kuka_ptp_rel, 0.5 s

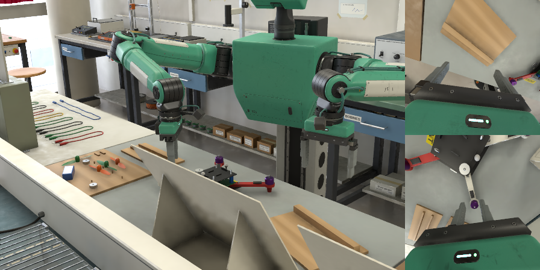R joints 107 27 -109 96 -76 78 128, 596 -90 111, 0 0 -100, 89 45 0, 34. L joints 105 63 -97 102 98 -95 -143, 565 383 171, 0 0 -100, -3 -100 0, 110. Torso joints 594. Base. Camera 1688 825 680, -76 -56 -33, -58 81 -4

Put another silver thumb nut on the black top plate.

R: PTP_REL {A1 -2.30, A2 7.82, A3 0.78, A4 -9.71, A5 -1.42, A6 3.62, A7 -59.15}
L: PTP_REL {A1 0.07, A2 0.02, A3 0.03, A4 -0.05, A5 0.06, A6 -0.09, A7 -0.06}
SET_torso({t1 -1.0})
